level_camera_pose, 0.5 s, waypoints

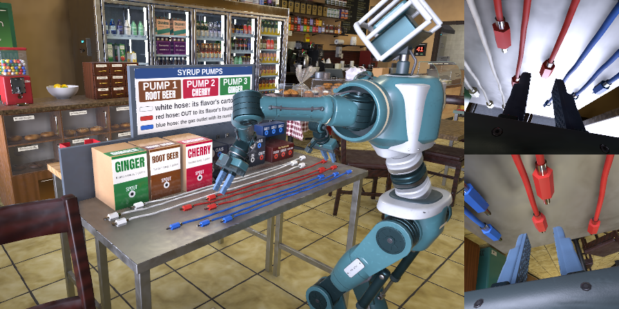R 458 467 1617, 43 82 38, -66 -1 75, 30. L -35 464 1200, -44 82 -36, 66 2 -75, 28. Base. Camera 1326, 0 27 96, 100 -2 0
R615617654543582538434499575030 L491616550456582464566502425028 B500500500

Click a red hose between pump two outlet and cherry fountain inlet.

R621627659543582538435499576024 L486627542456582463566501425024
